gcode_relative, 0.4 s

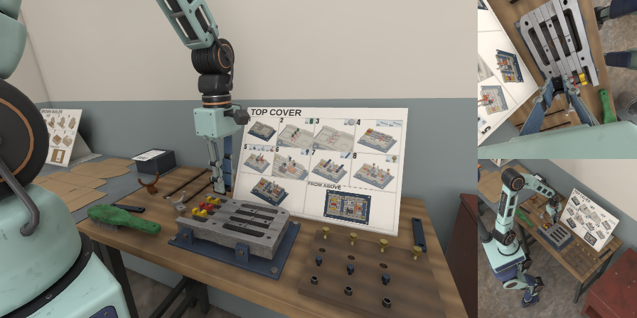R 417 87 109, 0 0 -100, -99 -12 0, 24. Base. Camera 53 -311 360, 68 64 -34, 67 -74 -6

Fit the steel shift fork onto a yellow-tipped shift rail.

G91 G1 X-32.4 Y-66.3 Z-5.4 A0.0 B-0.3 C6.8 S11.7
